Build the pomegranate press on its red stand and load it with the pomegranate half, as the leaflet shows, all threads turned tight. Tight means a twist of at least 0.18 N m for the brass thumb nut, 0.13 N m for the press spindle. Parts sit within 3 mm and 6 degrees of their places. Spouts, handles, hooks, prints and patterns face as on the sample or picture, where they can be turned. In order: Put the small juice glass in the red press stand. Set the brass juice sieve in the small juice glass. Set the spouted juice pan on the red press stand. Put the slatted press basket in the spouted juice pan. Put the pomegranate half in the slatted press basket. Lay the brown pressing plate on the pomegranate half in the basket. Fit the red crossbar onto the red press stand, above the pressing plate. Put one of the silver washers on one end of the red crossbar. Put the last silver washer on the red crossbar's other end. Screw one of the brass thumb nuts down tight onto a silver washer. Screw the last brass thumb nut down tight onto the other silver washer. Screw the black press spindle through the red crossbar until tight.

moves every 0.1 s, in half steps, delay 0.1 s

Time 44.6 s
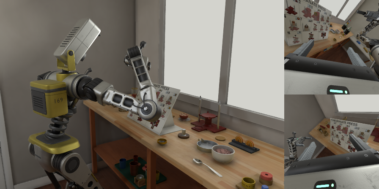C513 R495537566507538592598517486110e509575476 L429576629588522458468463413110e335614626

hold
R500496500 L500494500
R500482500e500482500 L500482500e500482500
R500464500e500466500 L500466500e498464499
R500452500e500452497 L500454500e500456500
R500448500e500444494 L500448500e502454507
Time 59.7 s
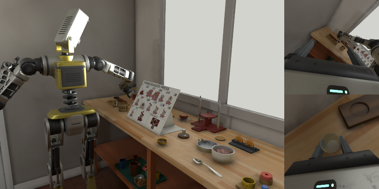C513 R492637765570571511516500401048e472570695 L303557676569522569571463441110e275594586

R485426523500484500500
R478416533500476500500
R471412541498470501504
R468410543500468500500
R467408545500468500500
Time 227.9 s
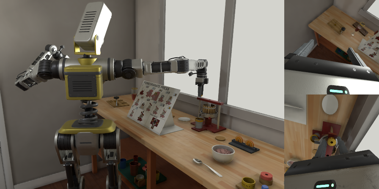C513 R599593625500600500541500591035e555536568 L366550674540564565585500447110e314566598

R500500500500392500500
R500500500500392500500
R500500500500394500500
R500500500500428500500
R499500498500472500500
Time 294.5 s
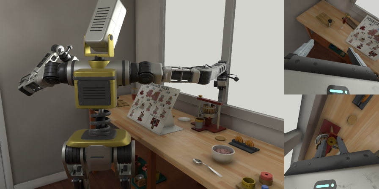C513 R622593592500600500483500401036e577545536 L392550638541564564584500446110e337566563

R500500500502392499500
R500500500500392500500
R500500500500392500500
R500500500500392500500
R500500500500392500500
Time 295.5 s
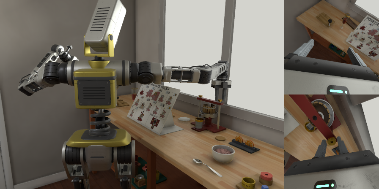C513 R622593593500600500595500531036e577544536 L392550638541564564584500446110e337566563

R500500500500392500500
R500500500500392500500
R500500500500392500500
R500500500502392499500
R500500500502392499500
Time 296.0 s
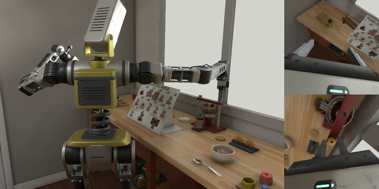C513 R622593593500600500522500597036e577545536 L392550638541564564584500446110e337566563

R500500500500392500500
R500500500500392500500
R500500500500410500500
R500500500500452500500
R500500500500486500500
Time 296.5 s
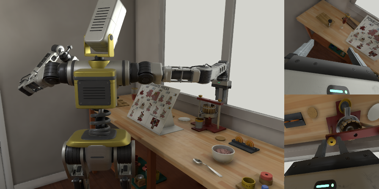C513 R622593592499600500437499577036e578544536 L392550638541564564584500446110e337566563

hold
R500500500
R500500500500500500479
hold
hold
hold
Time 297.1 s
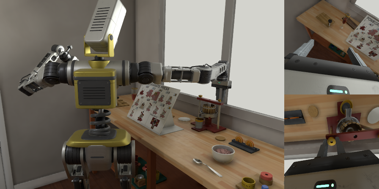C513 R622593593500600500435499576026e577544536 L392550638541564564584500446110e337566563

R500500500500518500500
R500500500500560500500
R500500500500594500500
R500500500500606500500
R500500500500608500500
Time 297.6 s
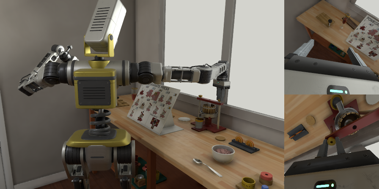C513 R622593593500600500479500598026e577544536 L392550638541564564584500446110e337566563

R500500500500608500500
R500500500500608500500
R500500500500608500500
R500500500499608503500
R500500500501608502500
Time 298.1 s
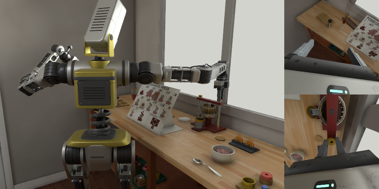C513 R622593593500600500573500568026e578544536 L392550638541564564584500446110e337566563

R500500500500608500500
R500500500498608501500
R500500500500608500500
R499500498500608500500
R499500498499610503500
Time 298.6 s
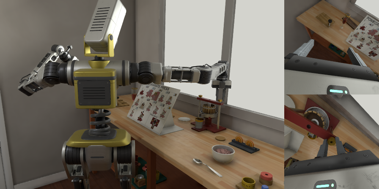C513 R622593593500600500596500473026e577545536 L392550638541564564584500446110e337566563

R500500500499610503500
R500500500501608502500
R498500501500608500500
R498500501501608502500
R498500501501608502500
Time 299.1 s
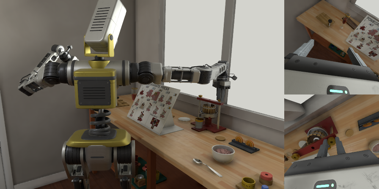C513 R622593593500600500526500403026e577545536 L392550638541564564584500446110e337566563

R500500500501608502500
R500500500501608502500
R498500501501608502500
R498500501501608502500
R498502501501608502500
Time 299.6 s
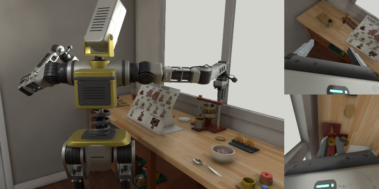C513 R622593592500600500431500428026e577545536 L392550638541564564584500446110e337566563

R498502501500608500500
R500502500500608500500
R500502500501608502500
R500502500500592500500
R500500500500550500500
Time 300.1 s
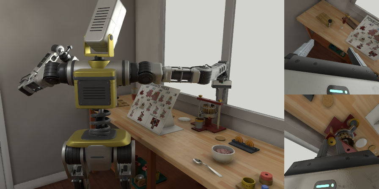C513 R622593592500600500402500520026e577545536 L392550638541564564584500446110e337566563

hold
hold
R500500500500500500510
hold
hold
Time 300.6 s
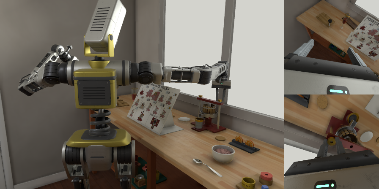C513 R622593592500600500406500533035e577545536 L392550638541564564584500446110e337566563

hold
R500500500500498500500
R500500500500464500500
R500500500500420500500
R500500500500396500500
R500500500500392500500
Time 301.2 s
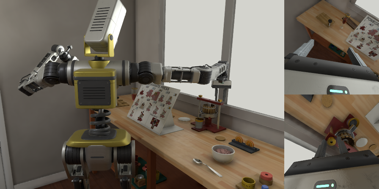C513 R622593593500600500400500504036e577545536 L392550638541564564584500446110e337566563

R500500500500392500500
R500500500500392500500
R500500500500392500500
R500500500500392500500
R500500500502392499500
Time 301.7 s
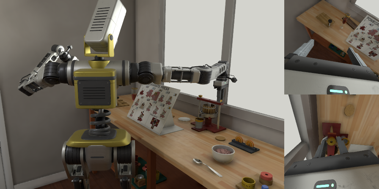C513 R622593592500600500445500417036e577545536 L392550638541564564584500446110e337566563

R500500500502392499500
R500500500500392500500
R500500500500392500500
R500500500500392500500
R500500500500392500500
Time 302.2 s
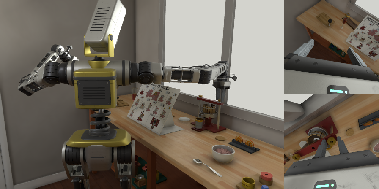C513 R622593593500600500543500410036e577544536 L392550638541564564584500446110e337566563

R500500500500392500500
R500500500500392500500
R500500500502392499500
R500500500502392499500
R500500500500392500500
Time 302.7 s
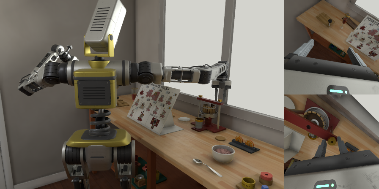C513 R622593593500600500600500490036e578544536 L392550638541564564584500446110e337566563

R501500502500392500500
R500500500500392500500
R500500500500392500500
R500500500500392500500
R500500500500392500500
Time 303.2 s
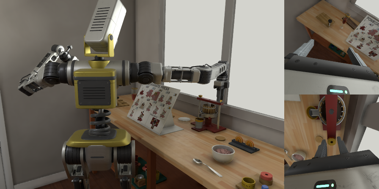C513 R622593593500600500560500580036e577545536 L392550638541564564584500446110e337566563

R500500500502392499500
R500500500502392499500
R500500500500392500500
R500500500500394500500
R500500500500428500500
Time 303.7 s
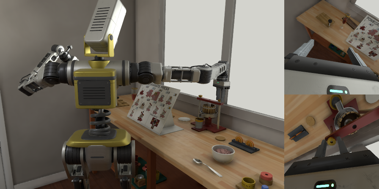C513 R622593593500600500462499593036e577544536 L392550638541564564584500446110e337566563

hold
R500500500500496500500
hold
R500500500500500500479
hold
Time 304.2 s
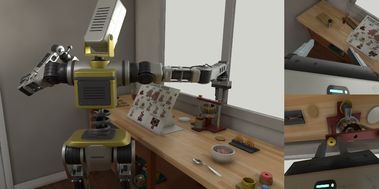C513 R622593593499600500435499576036e577544536 L392550638541564564584500446110e337566563

hold
hold
R500500500500504500500
R500500500500538500500
R500500500500580500500
R500500500500602500500
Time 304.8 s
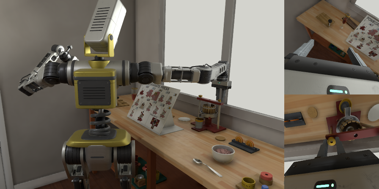C513 R622593593500600500445500583026e577544536 L392550638541564564584500446110e337566563

R500500500500606500500
R500500500500608500500
R500500500498608501500
R500500500498608501500
R500500500500608500500
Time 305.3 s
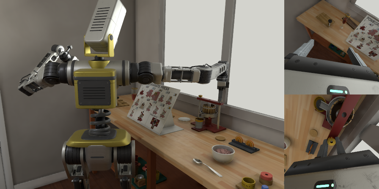C513 R622593593500600500540500592026e577545536 L392550638541564564584500446110e337566563

R500500500500608500500
R500500500498608501500
R500500500501608502500
R500500500501610502500
R500500500499610503500
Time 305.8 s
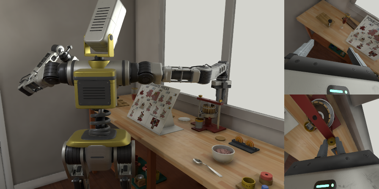C513 R622593593500600500599500514026e577544536 L392550638541564564584500446110e337566563

R500500500501608502500
R500500500501608502500
R500500500501608502500
R500500500501608502500
R500500500501608502500
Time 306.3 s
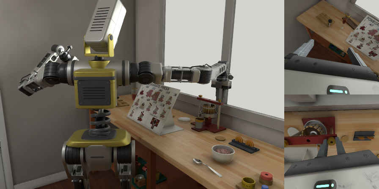C513 R622593593500600500562500422026e577545536 L392550638541564564584500446110e337566563

R500500500501608502500
R500500500501608502500
R500500500501608502500
R500500500501608502500
R500502500501608502500
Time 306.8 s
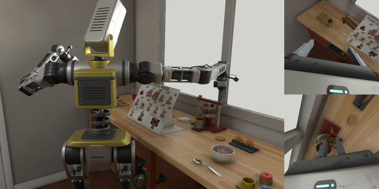C513 R622593593500600500466500406026e577545536 L392550638541564564584500446110e337566563

R500502500501608502500
R500502500500608500500
R500502500500608500500
R500502500500608500500
R500502500500606500500
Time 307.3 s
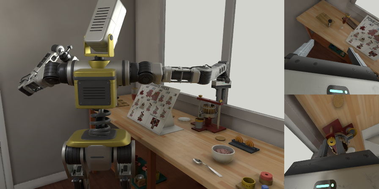C513 R622594593500600500402500481026e577545536 L392550638541564564584500446110e337566563

R500502500500572500500
R500502500500528500500
hold
hold
R500500500500500500510
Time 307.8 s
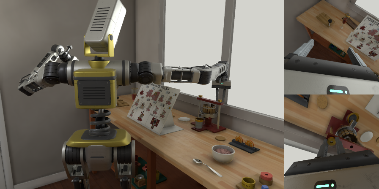C513 R622594593500600500406500533026e577545536 L392550638541564564584500446110e337566563

hold
hold
R500500500
R500500500500482500500
R500500500500440500500
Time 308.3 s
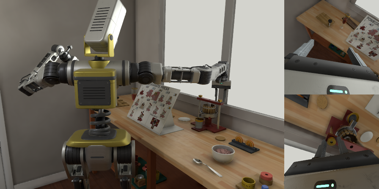C513 R622594593500600500406500533036e577545536 L392550638541564564584500446110e337566563

R500500500500406500500
R500500500500394500500
R500500500500392500500
R500500500502392499500
R500500500502392499500
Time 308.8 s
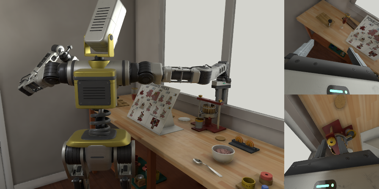C513 R622594592500600500411500454036e577545536 L392550638541564564584500446110e337566563

R500500500500392500500
R500500500500392500500
R500500500500392500500
R500500500500392500500
R500500500500392500500
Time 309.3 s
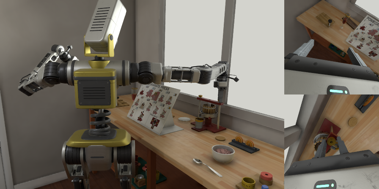C513 R622594592500600500493500400036e577545536 L392550638541564564584500446110e337566563

R500500500502392499500
R500500500502392499500
R500500500500392500500
R501500502500392500500
R501500502500392500500
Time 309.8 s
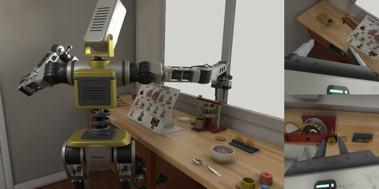C513 R622594592500600500582500443036e577545536 L392550638541564564584500446110e337566563

R500500500500392500500
R500500500502392499500
R500500500502392499500
R499500498500392500500
R500500500500392500500
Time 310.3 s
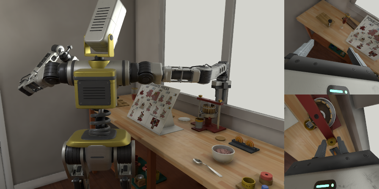C513 R622594593500600500591500540036e577544536 L392550638541564564584500446110e337566563

R500500500500392500500
R500500500500392500500
R500500500500392500500
R500500500500392500500
R500500500502392499500
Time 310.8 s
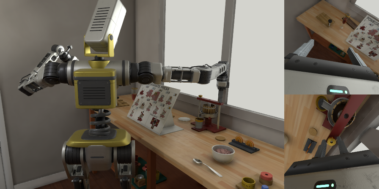C513 R622594593499600500513500599036e577545536 L392550638541564564584500446110e337566563

R500500500502392499500
R500500500500408500500
R500500500500450500500
hold
hold
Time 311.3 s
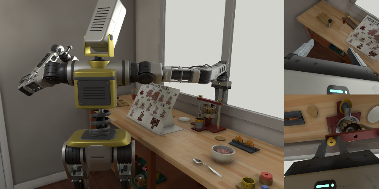C513 R622594593499600500435499576036e577544536 L392550638541564564584500446110e337566563

hold
R500500500500500500479
hold
hold
hold
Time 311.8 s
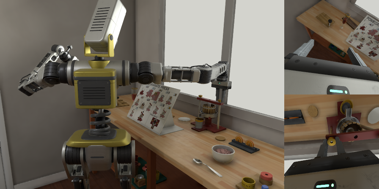C513 R622594593500600500435499576026e578544536 L392550638541564564584500446110e337566563

R500500500500518500500
R500500500500556500500
R500500500500588500500
R500500500500600500500
R500500500498602501500
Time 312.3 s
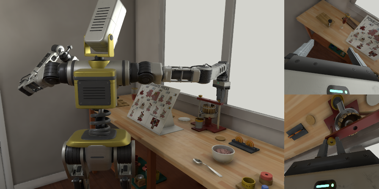C513 R622594593500600500477500597026e578544536 L392550638541564564584500446110e337566563

R500500500498604501500
R500500500500604500500
R500500500500602500500
R500500500498602501500
R500500500498602501500
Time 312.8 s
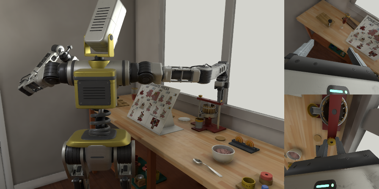C513 R622594593500600500567500574026e578544536 L392550638541564564584500446110e337566563

R500500500500602500500
R499500498501602502500
R500500500499604503500
R500500500499604503500
R500500500501602502500
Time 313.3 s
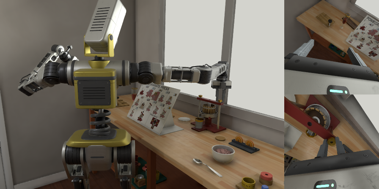C513 R622594593500600500599500485026e577545536 L392550638541564564584500446110e337566563

R499500498501602502500
R499500498501602502500
R498500501501602502500
R498500501501602502500
R498500501501602502500
